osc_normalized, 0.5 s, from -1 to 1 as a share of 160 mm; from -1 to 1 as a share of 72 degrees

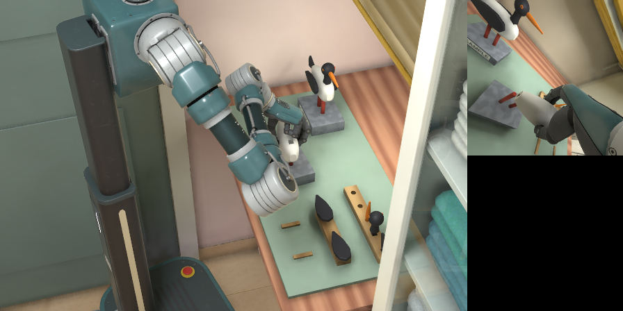R 345 -158 975, -6 -21 -98, 95 -31 1, 40, tips 15 19 124, 23 73 125, 6 74 125, -10 43 56, -22 41 51. Base. Camera -392 -1345 2290, 31 64 -70, 88 -47 -3

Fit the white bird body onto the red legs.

[0.177, 0.253, 0.003, 0.013, -0.004, 0.080, 0.48, 0.000, 0.000, 0.000, 0.000, 0.000, 0.000, 0.000, 0.000, 0.000, 0.000, 0.000, 0.000, 0.000, 0.000, 0.000, 0.000, 0.000, 0.000]
